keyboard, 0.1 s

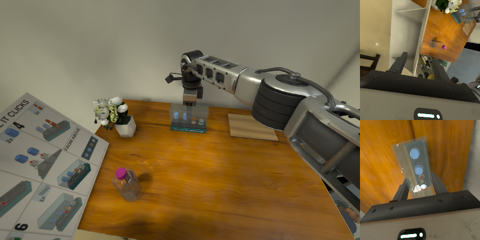R 40 401 457, 0 100 0, 13 0 99, 54. L -460 205 131, 49 85 20, 86 -50 3, 64. Base. Camera 506, 0 70 71, 100 0 0

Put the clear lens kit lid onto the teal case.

R> f4 x10
